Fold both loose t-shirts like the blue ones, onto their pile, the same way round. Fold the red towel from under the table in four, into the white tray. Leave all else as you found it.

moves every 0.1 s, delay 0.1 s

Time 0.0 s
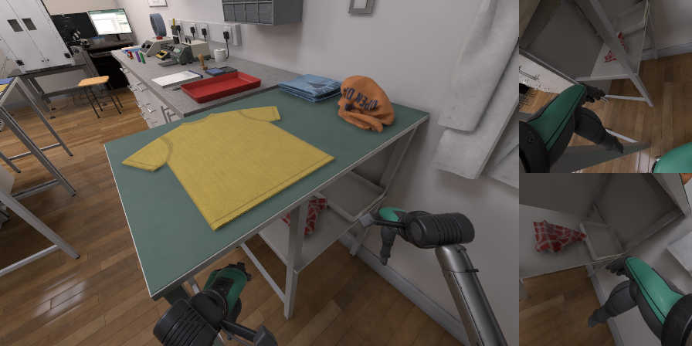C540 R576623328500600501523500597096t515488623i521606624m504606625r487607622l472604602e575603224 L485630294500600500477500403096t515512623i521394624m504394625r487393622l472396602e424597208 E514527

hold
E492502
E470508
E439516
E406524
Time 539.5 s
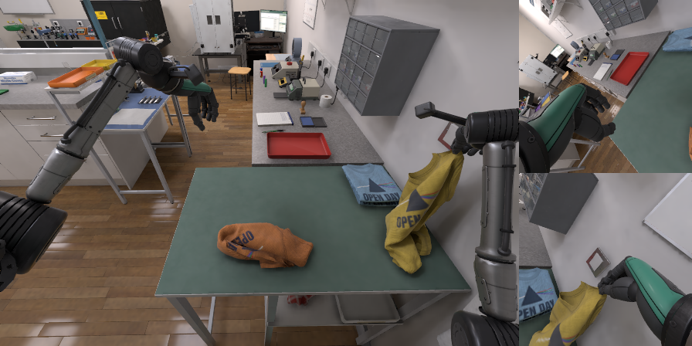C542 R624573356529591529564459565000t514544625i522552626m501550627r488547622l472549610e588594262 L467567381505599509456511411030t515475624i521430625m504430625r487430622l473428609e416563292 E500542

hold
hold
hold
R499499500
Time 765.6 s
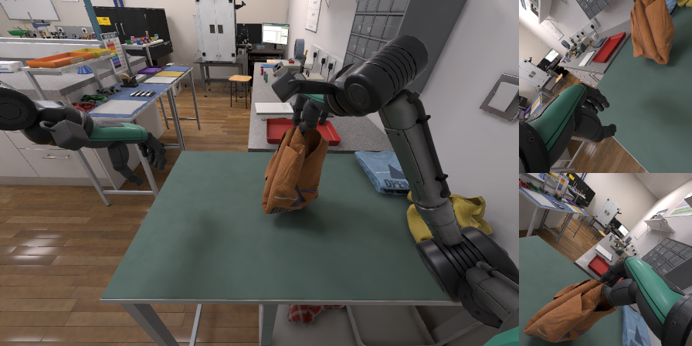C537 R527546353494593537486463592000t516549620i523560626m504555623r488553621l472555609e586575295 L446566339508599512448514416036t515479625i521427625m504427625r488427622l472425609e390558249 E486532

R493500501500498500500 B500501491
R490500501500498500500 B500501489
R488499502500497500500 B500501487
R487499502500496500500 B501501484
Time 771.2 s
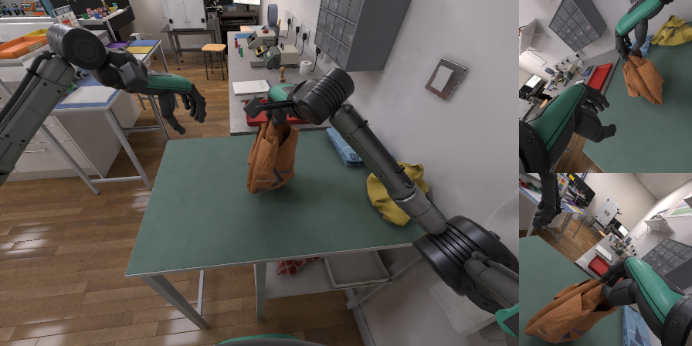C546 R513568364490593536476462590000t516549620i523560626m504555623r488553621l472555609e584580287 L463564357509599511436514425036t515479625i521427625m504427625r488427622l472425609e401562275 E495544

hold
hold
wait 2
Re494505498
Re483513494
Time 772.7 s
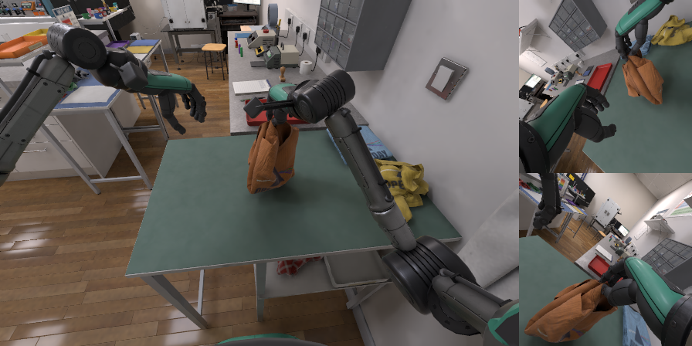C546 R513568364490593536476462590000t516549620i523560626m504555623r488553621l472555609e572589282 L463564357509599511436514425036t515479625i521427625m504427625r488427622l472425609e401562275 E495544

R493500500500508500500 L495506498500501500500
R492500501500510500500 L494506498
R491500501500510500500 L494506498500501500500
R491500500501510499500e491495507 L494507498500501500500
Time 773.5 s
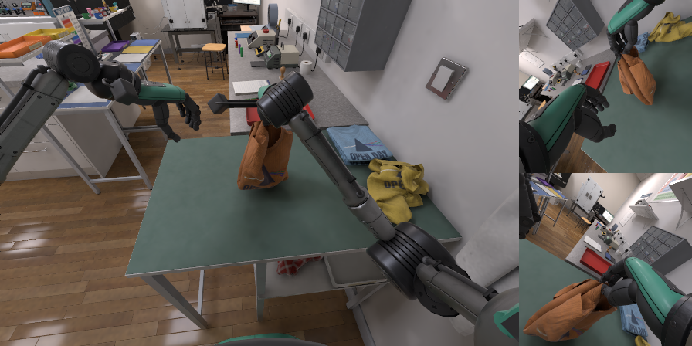C546 R508569365500593538499462593000t516549620i523560626m504555623r488553621l472555609e566585288 L459569356510599510434514426036t515479625i521427625m504427625r488427622l472425609e399564271 E495544

R491500501500510500500e495487512 L494506499500502500500
R491501501500510500500e490491509 L493507498
R493501500500509500500 L494507498500501500500
R495509498501505500500 L497511498500503500500
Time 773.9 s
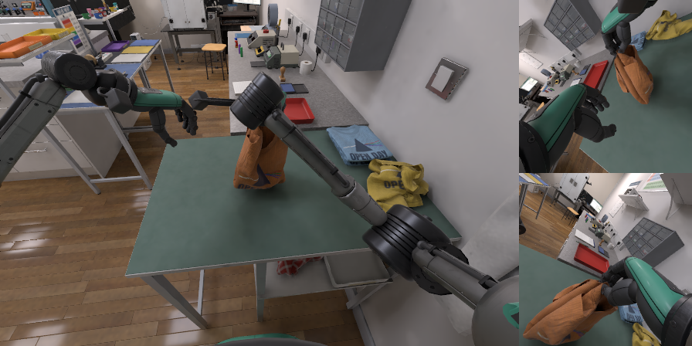C546 R504570365505593537513462592000t516549620i523560626m504555623r488553621l472555609e563580292 L456573355510599510432514428036t515479625i521427625m504427625r488427622l472425609e397565269 E495544

R498516497502502500500 L499515499500505500500
R500520497502500499500 L501517500500506500500
R500519496502500499500 L501515500500505500500
R502518490502499500500 L500509500500503500500
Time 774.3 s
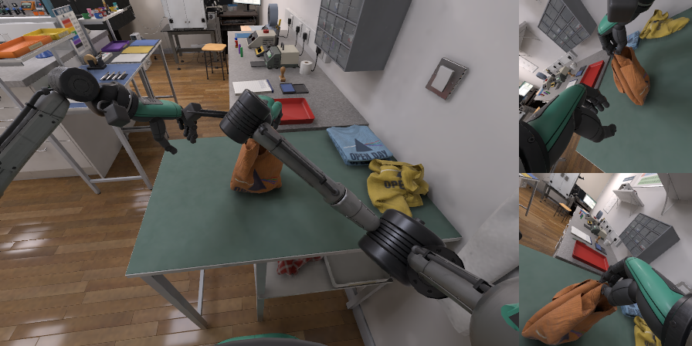C546 R503576365508592539517460590000t516549620i523560626m504555623r488553621l472555609e563583291 L455578355511599510428514432036t515479625i521427625m504427625r488427622l472425609e397567267 E495544

R504516485503498500500 L500503500
R505515482503498499500e513514483
R505516482503498499500
R504516483503497500500
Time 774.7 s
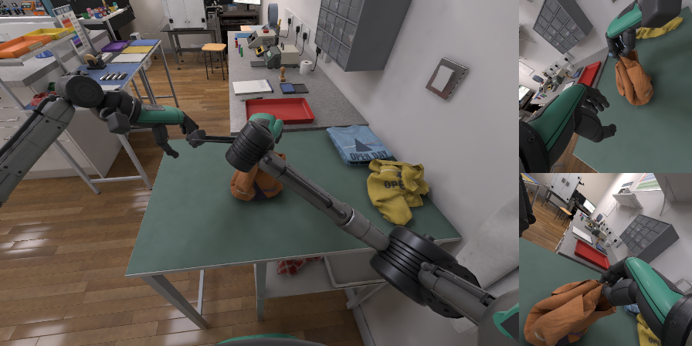C546 R504583359508590543515457589000t516549620i523560626m504555623r488553621l472555609e567588284 L455581355511599509426514434036t515479625i521427625m504427625r488427622l472425609e397568266 E495544

R505516483503497500500
R507517480503496500500
R509517477503494499500
R509518476502492500500
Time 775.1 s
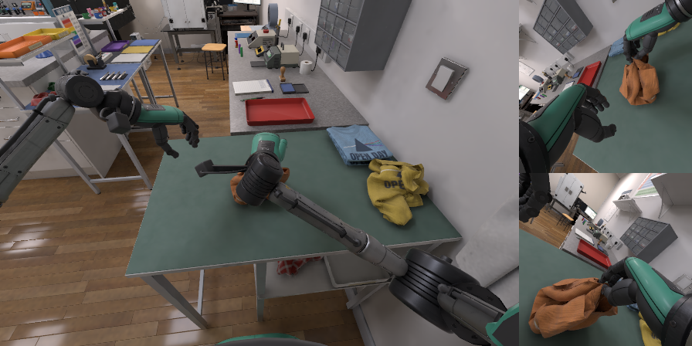C546 R507590351506588547511452587000t516549620i523560626m504555623r488553621l472555609e575592277 L456581355511599509426514434036t515479625i521427625m504427625r488427622l472425609e397567266 E495544

R509518476502492500500
R509518476503493500500e530497480
R509518476503493500500
R509518476502493500500
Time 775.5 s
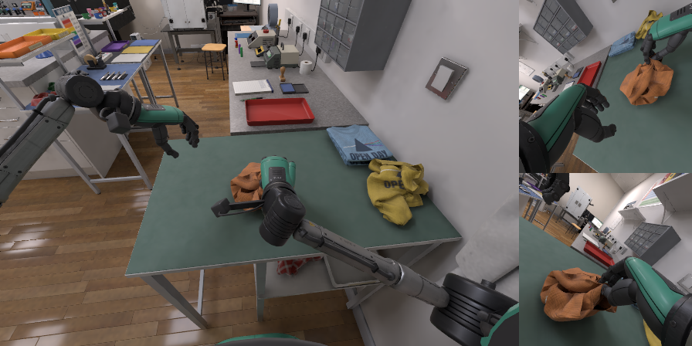C546 R511599340500585552500448585000t516549620i523560626m504555623r488553621l472555609e592592265 L455581355511599509426514434036t515479625i521427625m504427625r488427622l472425609e397567267 E495544

R508517478502493500500
R505510487
R502503495
hold
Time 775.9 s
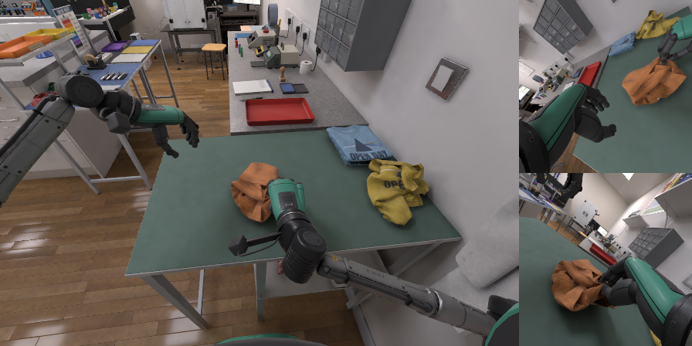C546 R513605333495584554493446584000t515549620i523560626m504555623r488553621l472555609e598590259 L455581355511599509426514434036t515479625i521427625m504427625r488427622l472425609e397567267 E495544

hold
hold
R500500500500499500500
hold
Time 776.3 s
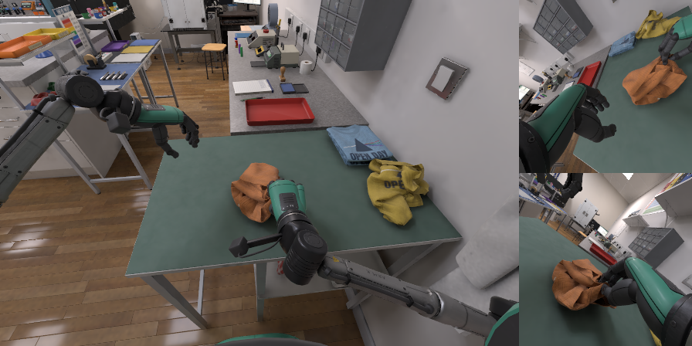C546 R514605332496584554493446584000t515549620i523560626m504555623r488553621l472555609e599590259 L456581355511599509426514434036t515479625i521427625m504427625r488427622l472425609e397567266 E495544

hold
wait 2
R501500499500501500500
R503505494501504500500
R504511487501506500500
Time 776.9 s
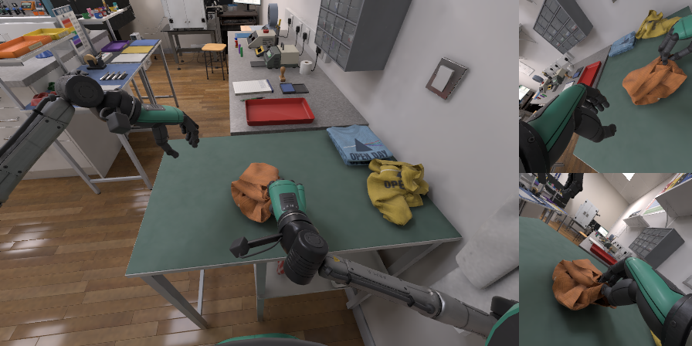C546 R514605332495584554493446584000t515549620i523560626m504555623r488553621l472555609e599590259 L456581355511599509426514434036t515479625i521427625m504427625r488427622l472425609e397567266 E495544

R505513484501507500500
R506514483501508500500
R506514484501508500500
R505513485501507499500e496504492
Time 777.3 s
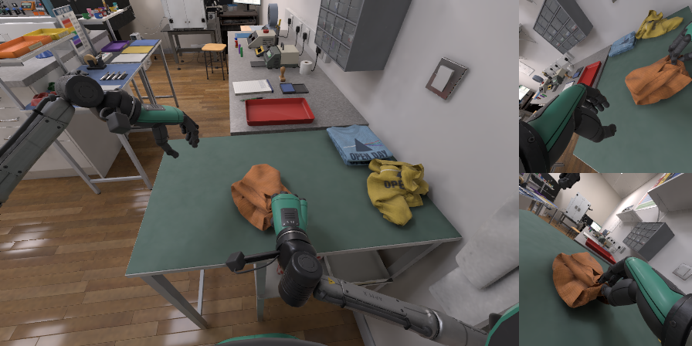C546 R516610326501583555502445583000t516549620i523560626m504555623r488553621l472555609e597593254 L455581355511599509426514434036t515479625i521427625m504427625r488427622l472425609e397567267 E495544

R503508491500504499500
hold
hold
hold
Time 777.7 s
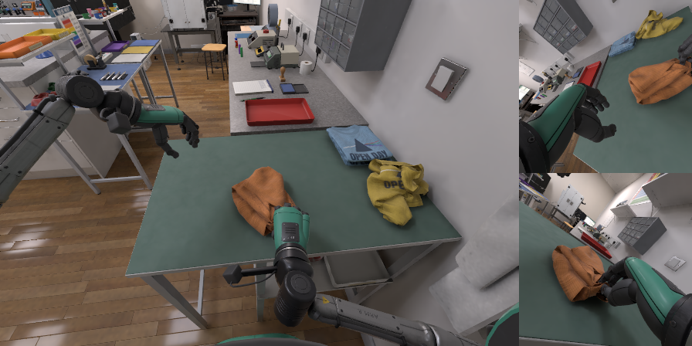C546 R518614322505583556507444583000t516549620i523560626m504555623r488553621l472555609e596594251 L456581355511599509426514434036t515479625i521427625m504427625r488427622l472425609e397568267 E495544

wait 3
Rt503516492i497483493l500501500
Rt501503498i497492496m500502500r500506501l499506500
Rt500484503i498504499m500510502r500508500l500509500
Rt500475504i499509499m500514502r500511500l499512500
Rt500475504i500510500m500512501r500508499l500508500
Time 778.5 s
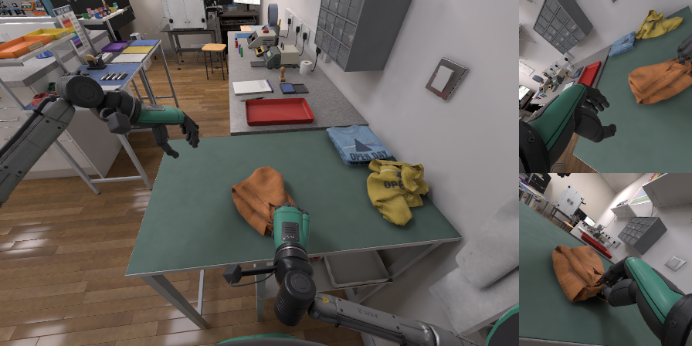C546 R518614322505583556507444583000t515546620i521560625m504558624r488558622l472560609e596594251 L456581355511599509426514434036t515479625i521427625m504427625r488427622l472425609e397568266 E495544

Rt500486502m500506501r500509500l501508500
Rt500496500i500502500
hold
Rt500501500
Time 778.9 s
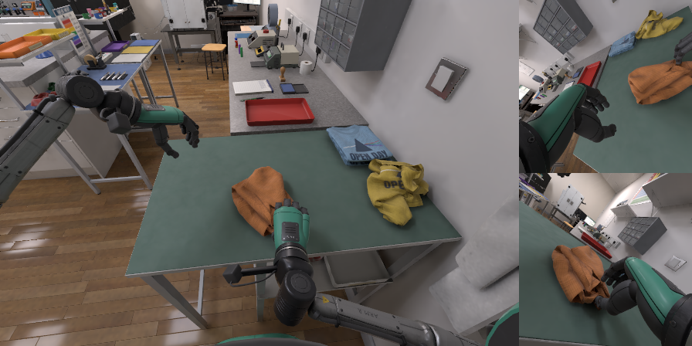C546 R518614322505583556507444583030t515524624i521570625m504570626r488570622l473572610e596594251 L455581355511599509426514434036t515479625i521427625m504427625r488427622l472425609e397568267 E495544

Rm500499499
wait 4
R503497498t500499500i500501500m500502500r500501500l500501500
R509489495499501501500
R514482496498501501500t500497500i500503500m500503500r500503500l500503500
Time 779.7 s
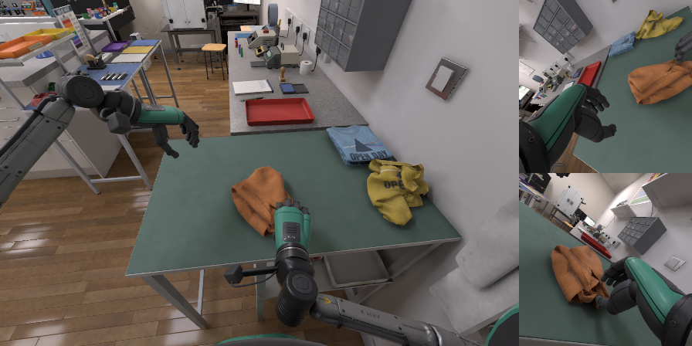C546 R519612321505583555507445583031t515524624i521570625m504570625r488571622l473572610e598593251 L456581355511599509426514434036t515479625i521427625m504427625r488427622l472425609e397568266 E495544

R514480504497501500500
R512479511496501500500
R512478515496502500500
R512478515496502500500
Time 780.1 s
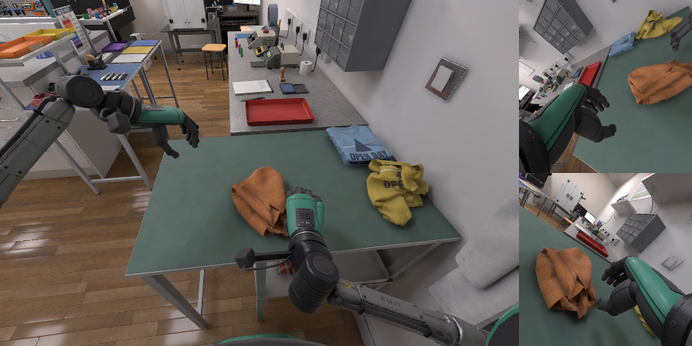C546 R524604324505586551509449585036t515522624i521572625m504572625r488573622l473575610e601591252 L455581355511599509426514434036t515479625i521427625m504427625r488427622l472425609e397568267 E495544

R511479515496501500500
R512479517496501500500t500496500i500504500m500504500r500504500l500504500e503493515
R513480522497500501500e505491516
R514482527497500501500e505490515
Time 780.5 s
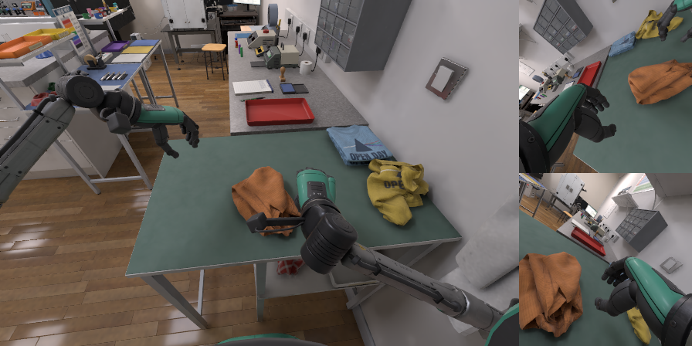C546 R530595331506589546510454588040t515520624i521575625m504574625r488575622l473577610e602588258 L456581355511599509426514434036t515479625i521427625m504427625r488427622l472425609e397568267 E495544

R514483529497499500500
R514482530497499500500
R514483529497499500500
R514482529497499501500
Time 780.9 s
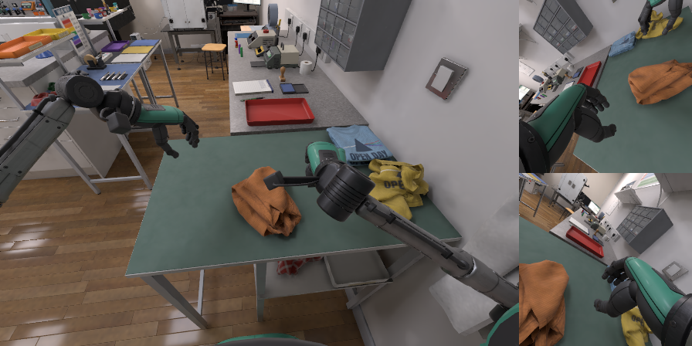C546 R536588344505591541509459591043t515518624i521576625m504576625r488577622l473579610e603584264 L455581355511599509426514434036t515479625i521427625m504427625r488427622l472425609e397567266 E495544

R514482529497499501500
R512485524497499500500
R506491513
hold
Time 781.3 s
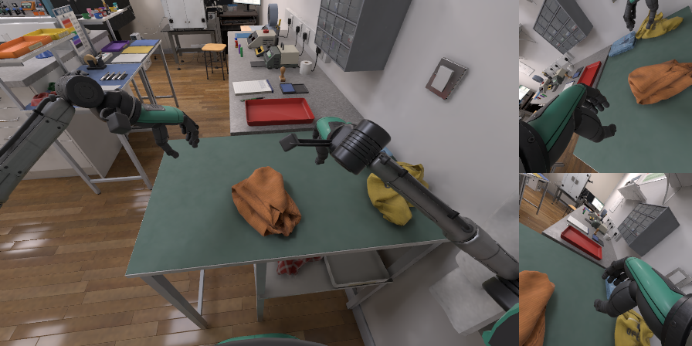C546 R541581355504593537508463593044t515518624i521577625m504576625r488577622l473579610e603580271 L455581355511599509426514434036t515479625i521427625m504427625r488427622l472425609e397568266 E495544

hold
hold
hold
hold
R501501500
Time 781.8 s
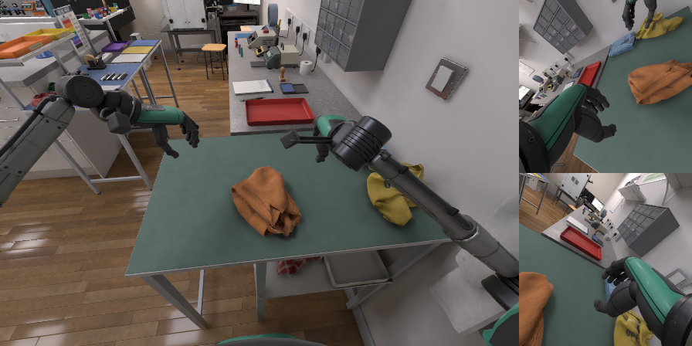C546 R541581355504593537508463593044t515518624i521577625m504576625r488577622l473579610e603580271 L455581355511599509426514434036t515479625i521427625m504427625r488427622l472425609e397568267 E495544

hold
hold
hold
Re494507498
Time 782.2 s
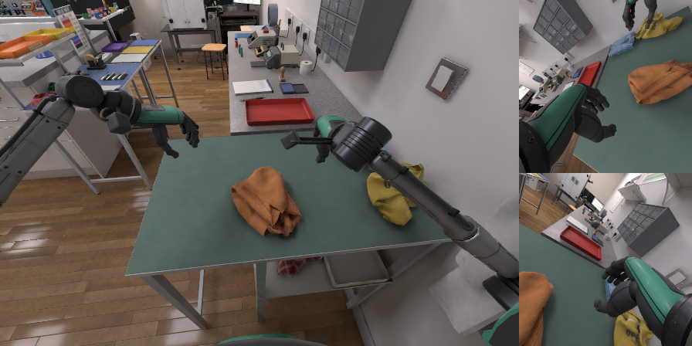C546 R541581355504593537508463592044t515518624i521577625m504576625r488577622l473579610e603580271 L455581355511599509426514434036t515479625i521427625m504427625r488427622l472425609e397568267 E495544

Re485518494
R499500500e478523491
Re475523490
Re474522489
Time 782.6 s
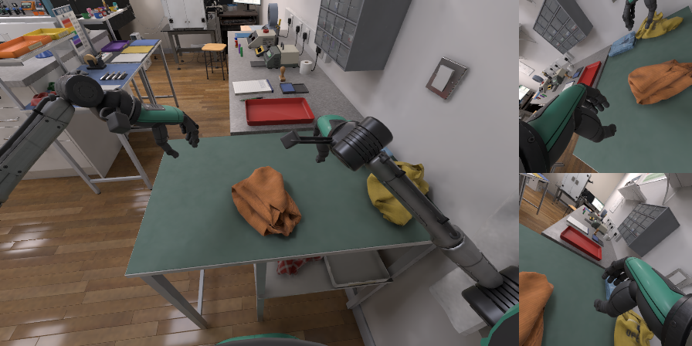C546 R541581355503593537508463593044t515518624i521577625m504576625r488577622l473579610e598586268 L456581355511599509426514434036t515479625i521427625m504427625r488427622l472425609e397568266 E495544

Re481515492
hold
hold
hold
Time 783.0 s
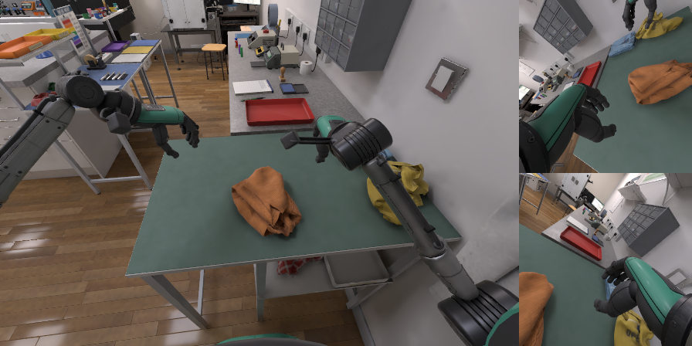C546 R541581355504593537508463592044t515518624i521577625m504576625r488577622l473579610e590593265 L456581355511599509426514434036t515479625i521427625m504427625r488427622l472425609e397568267 E495544

Re497503499
Re487509495
Re478514492
Re475514491
Re480510493
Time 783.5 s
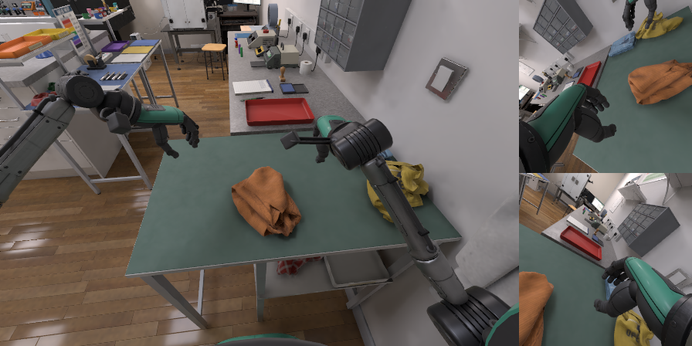C546 R541581355504593537508463592044t515518624i521577625m504576625r488577622l473579610e585596264 L455581355511599509426514434036t515479625i521427625m504427625r488427622l472425609e397567267 E495544

hold
hold
R500505496498494500500t500502500i500499500m500499500r500498500 L510505491500498501500t500502500i500499500m500498500r500498500l500498500
R499509492496487499500t500504500m500499500l500498500 L520511482499496501500
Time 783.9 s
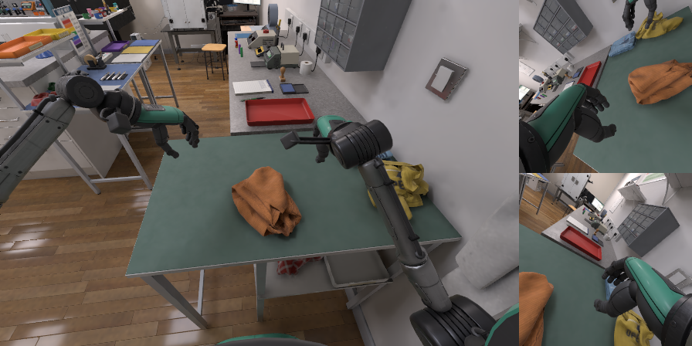C546 R541581355504593537508463592044t515518624i521577625m504576625r488577622l473579610e580598262 L456581355511599509426514434036t515479625i521427625m504427625r488427622l472425609e397568267 E495544

R499510490495484499500t500508499i500497500 L524513479499495501500
R498510491494484499500t500501500i500500501 L524512479500495500500i500499500
R498511492494485499500t500498500i500499500m500499500 L523513479499496500500
R498511492494485499500 L523514480499496501500
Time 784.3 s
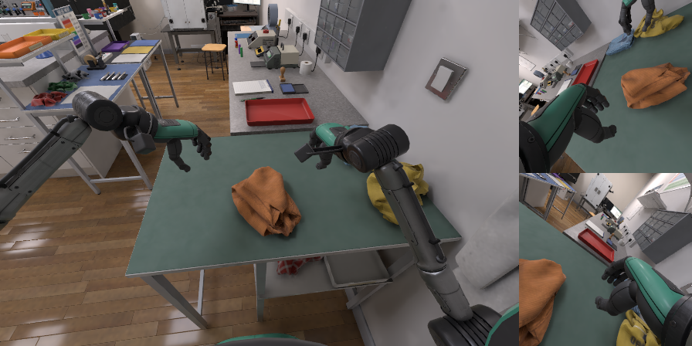C545 R540586351497596529484471594038t515522624i521575625m504575625r488575622l473577610e587597258 L466587346509599509431513429040t515480625i521426625m504425625r488425622l472423609e397572262 E495544

R498511491494485500500i500499500 L523514481499496501500
R499511492495485500500 L523513480499495500500
R499511492495484499500 L523512479499495501500
R498511491494484499500 L523512480499496501500
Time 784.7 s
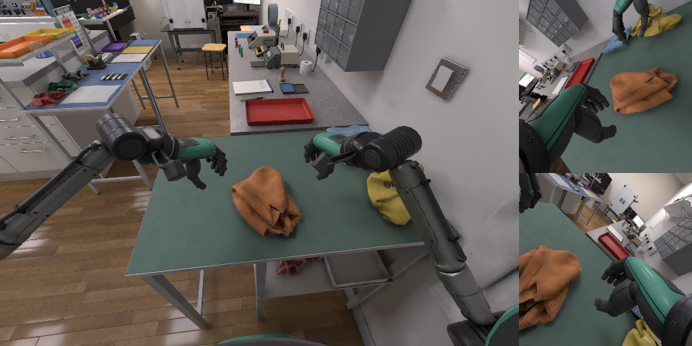C546 R539591347493598520462479590039t515520624i521574625m504574625r488575622l473577610e592595256 L476593337507599508436511424040t515480625i521426625m504425625r488425622l472423609e399576260 E495544

R497512489495484498500 L524513481499495500500
R497514487497484498500 L524513483499495500500
R496515486497483498500 L525512483499495501500
R496515486497483497500 L525511483499494501500
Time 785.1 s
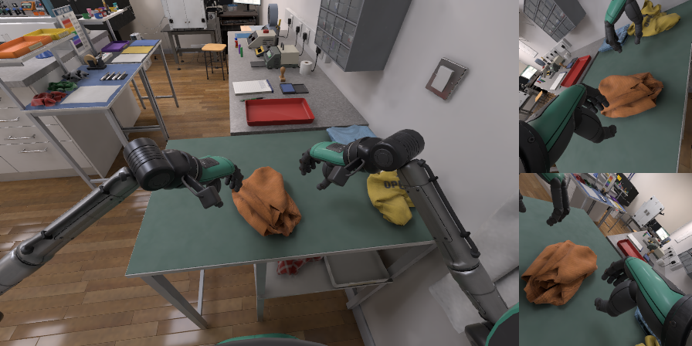C546 R538596342492599513443485581039t515520624i521574625m504574625r488575622l473577610e596593255 L485598330506600507441510420040t515480625i521426625m504425625r488425622l472423609e403580260 E495544

R496516486497483497500 L524512484499494501500
R496516485496483498500 L524513484499494501500
R496515485496483498500 L524512484499495501500
R496514487497484497500 L522510485500495500500
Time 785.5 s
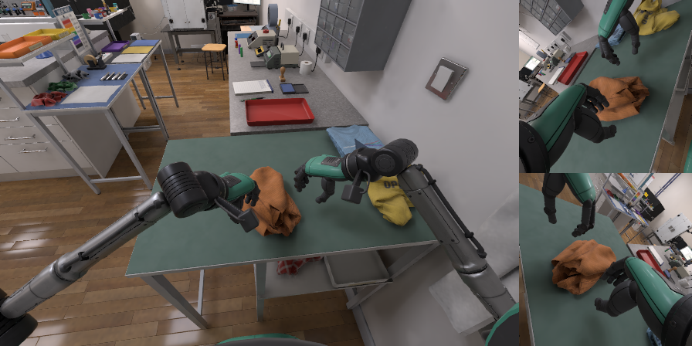C546 R536603335494600506424491564039t515520624i521574625m504574625r488575622l473577610e599592254 L496604323504600506449507414040t515480625i521426625m504425625r488425622l472423609e411586261 E495544

R497509492499490498500 L514507490500497500500
hold
hold
hold
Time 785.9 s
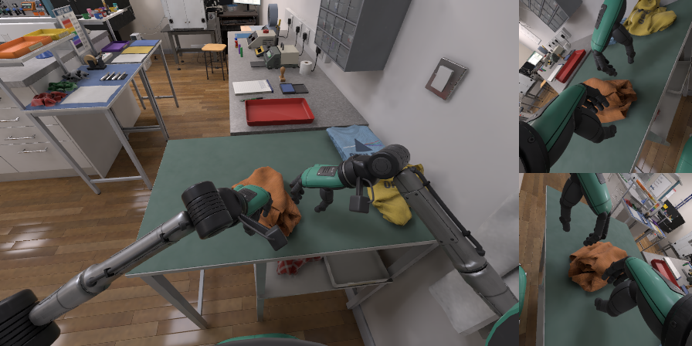C546 R535608332496600503414495551039t515520624i521574625m504574625r488575622l473577610e600591254 L502607318503600506453507412040t515480625i521426625m504425625r488425622l472423609e416589260 E495544

hold
R506498503499497500500m500501500r500499500l500499500 L502507501500493500500t500497500i500502500m500503500r500503500l500502500
R511497505499494500500t500504500i500497500m500499500 L505514502501487500500t500496499i500501500m500501500l500503500
R513497506500494500500t500501500i500499500 L506517503501485500500t501491499i500504500m500502500
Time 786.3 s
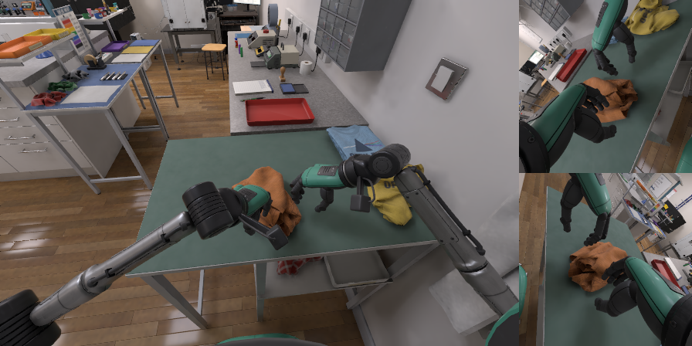C546 R536607332496600503414495550039t515520624i521574625m504574625r488575622l473577610e601590255 L503608319503600506456507410039t515480625i521426625m504426625r488425622l472423609e417590260 E495544

R512497506500494500500t500504500i500498500m500499500 L506516502501486499500t500499500i500499500m499500500
R508498504500496500500t500498500i500501500 L504514501501492499500t500496500i500502500m500502500
L502513501t499504500i500501500
Rt500498500 L501511501i500501500
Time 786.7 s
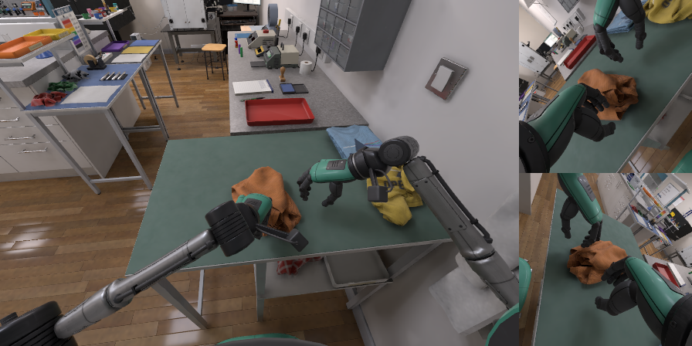C546 R541606334495600502410495543035t515523624i521572625m504574625r488574622l473576610e602588257 L505616320503600508473508404032t515475624i521427625m504428625r488428622l472426609e422594257 E495544

L502511500500500500500
L501510500
L501508500
L500508500
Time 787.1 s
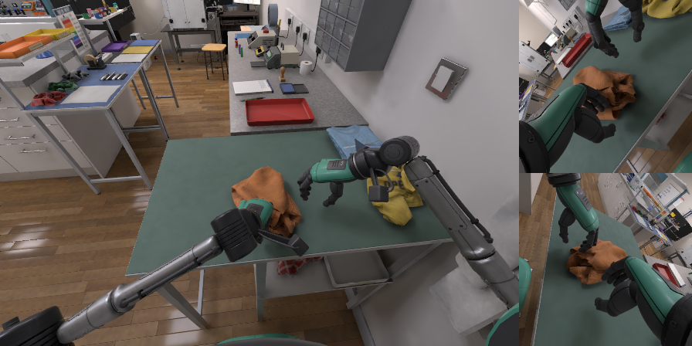C546 R541606334496600502410495543038t515520624i521573625m504574625r488574622l473576610e603588257 L505620320503600508474509404034t515478624i521429625m504429625r488428622l472426609e423595256 E495544

L500508500
L500507500
L500507500
hold
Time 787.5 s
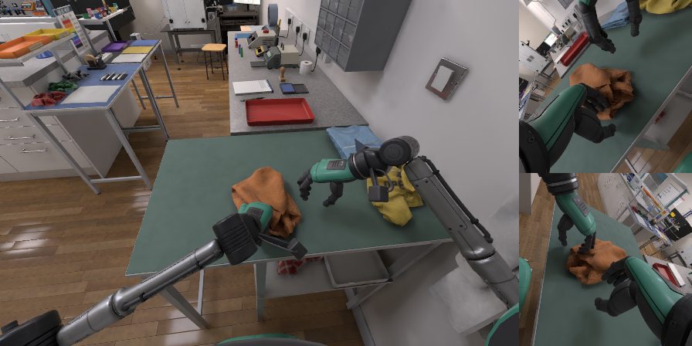C546 R541606334496600502410495543038t515520624i521573625m504574625r488574622l473576610e603588257 L506624320503600508473509404034t515478624i521429625m504429625r488428622l472426609e423595255 E495544

hold
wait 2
Lt500499500i500501500m500502500r500502500l500502500
Lt500497500m500501500r500506500l500506500
L500501500t500499500m500501500r500502500l500501500
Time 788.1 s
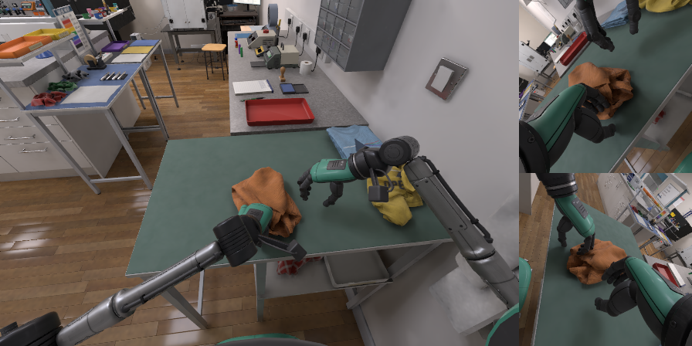C546 R541606334496600502410495543038t515520624i521573625m504574625r488574622l473576610e603588257 L505625320503600508473509404033t515478624i521429625m504430625r488429622l472427609e423596255 E495544

Lt500497500i500501500m500501500r500504500l500504500
Lt501492498i500504499m500503499
Lt500498500i500503500m500502500r500500499l501501500
Lt500498500i500501500m500501500r500502500l501502500
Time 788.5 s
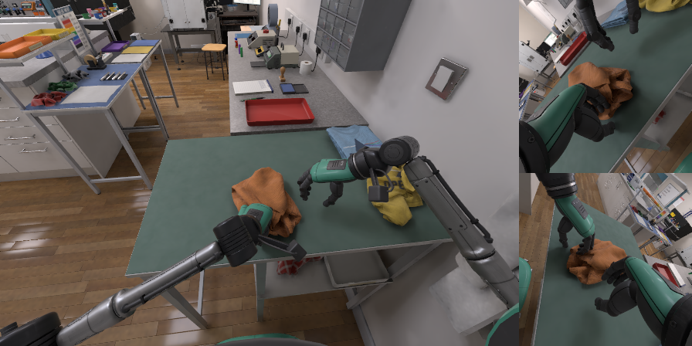C546 R541606334496600502410495543038t515520624i521573625m504574625r488574622l473576610e603588257 L505625320503600508474509404026t515472623i521431625m504431625r488434622l472432609e423596254 E495544

Lt499503502i500499501r500498500l500498500
Lt500500501i500501500r500502500l500501500
Lt500493499i500504500m500502500r500503500l500503500
Lt500498500m500503500r500501500l500501500
Lt500495499i500502500m500501500r500502500l500502500
Lt500501500i500502500m500501500r499500500
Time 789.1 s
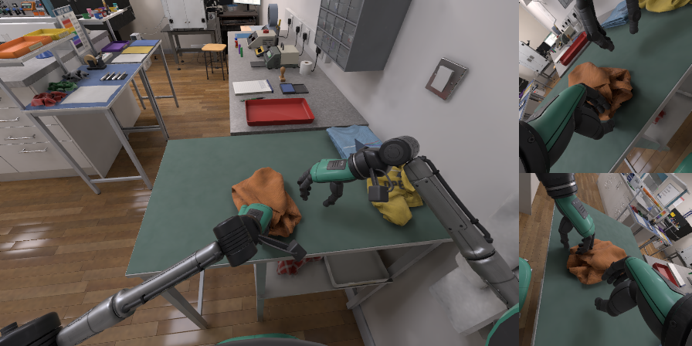C546 R541606334496600502410495543038t515520624i521573625m504574625r488574622l473576610e603588257 L505625320503600508474509404021t515469624i521433625m504433625r488435622l472433610e423596254 E495544

Lt500499500r500503500l500503500
Lt501494499i500505499m500502500l500503500
Lt500502500i500501499m500500501r501500500l500500499
Lt500497499i500504499m500501500r500502500l500502500
Lt499502501i500501500m500502500r499500500l500499500
Li500503501m500504500
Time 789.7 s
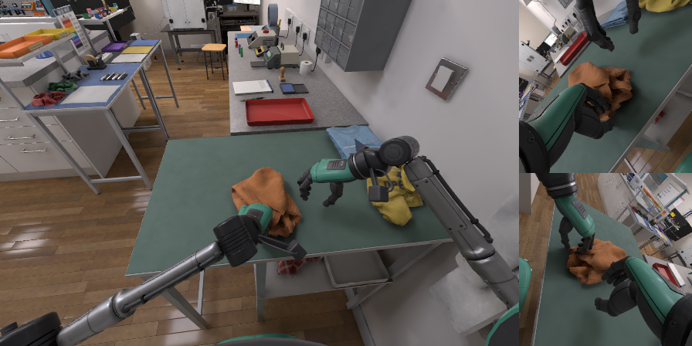C546 R541606334496600502410495543038t515520624i521573625m504574625r488574622l473576610e603588257 L505625320503600508474509404017t515467623i521436625m504434625r488438622l472436609e423596254 E495544

Lt500498500i500501500m500502500r500501500l500501500
Lt501489497i500506499m500504499r500503500l500504500
Lt500499500i500502500m500501500r500502500l500502500
Lt500497499i500504499m500502499r500503500l500503500
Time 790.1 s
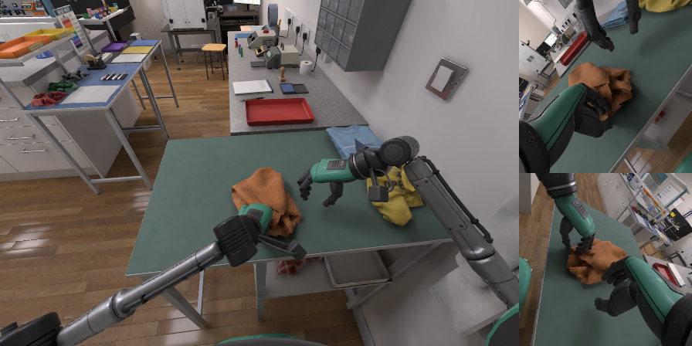C546 R541606334496600502410495543038t515520624i521573625m504574625r488574622l473576610e603588257 L505625320503600508474509404009t516462623i521438625m504438625r487440622l472438609e423596254 E495544

Lt501493498i500506498m500503499r500503500l500503500
Lt501489497i500507498m500504499
Lt501490496i500506498
Lt501490496i500506498m500504499r500501500
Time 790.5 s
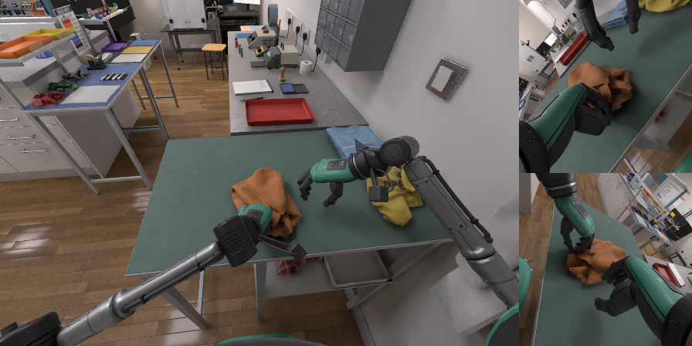C546 R541606334496600502410495543038t515520624i521573625m504574625r488574622l473576610e603588257 L505625320503600508474509404000t516456621i521443624m504441624r487443622l472441609e423596254 E495544

Lt501489495i499508497r500502500l500501500
Lt502486494i499510497m500504499
Lt502486493i499511496m500504498l501502500
Lt502486493i500512496m500505498r500501500
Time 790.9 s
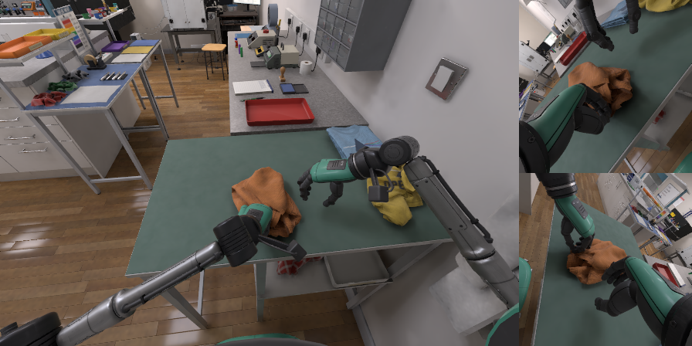C546 R541606334496600502410495543038t515520624i521573625m504574625r488574622l473576610e603588257 L505625320503600508474509404000t516451619i521444624m504443624r487445622l472442609e423596254 E495544

Lt503485493i499513495m501506498r500501500
Ll500501500
Lt503485493i499514495m501506498r500502500l500502500
Lt503485492i500515494
Lm500507497
Lt503485492r500502500l500501500
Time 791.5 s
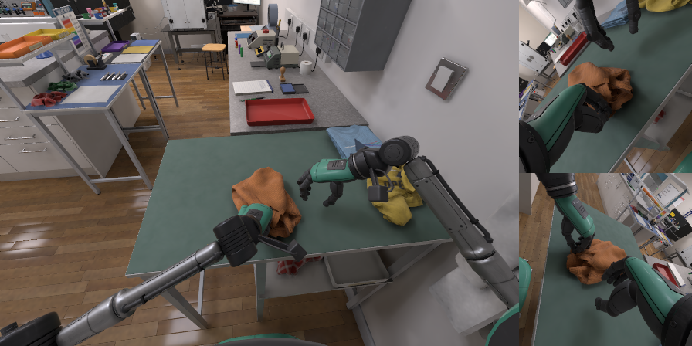C546 R541606334496600502410495543038t515520624i521573625m504574625r488574622l473576610e603588257 L505625320503600508474509404000t515448619i522444625m505446623r487447622l473445609e423596255 E495544

Li497515494l500501500
hold
Lm500504499l500501500
Li499516493
hold
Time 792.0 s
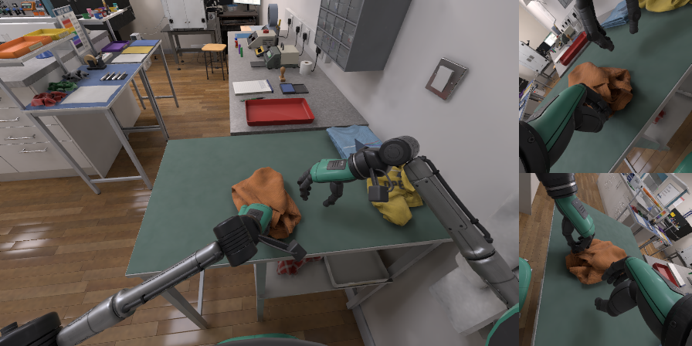C546 R541606334496600502410495543038t515520624i521573625m504574625r488574622l473576610e603588257 L505625320503600508474509404000t515448619i521444625m504448623r487449622l473447609e423596255 E495544

Lm501504498r500501500
L499496500e498498504
L497491500
L496489500
L496488500
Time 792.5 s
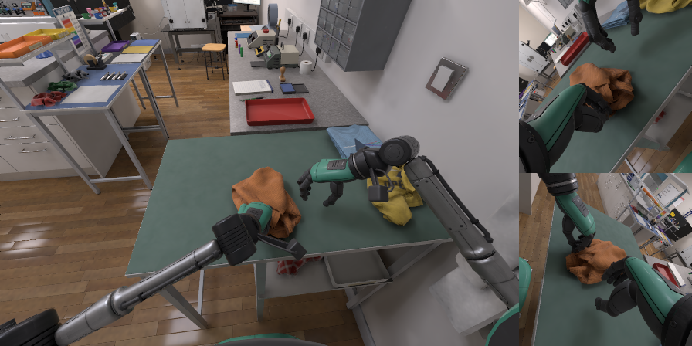C546 R541606334496600502410495543038t515520624i521573625m504574625r488574622l473576610e603588257 L505623320503600508474509404000t515448619i522444625m504448623r487450622l473447609e422595255 E495544

L493489501500503500500t503485492
L489490501500506501500t500512506i499501501m500498502r500502500l500502500
L487490501500507500500t500509506i499504501m500501502r500504500l500504500
L487490501500507500500i499506500r500499500l500500499
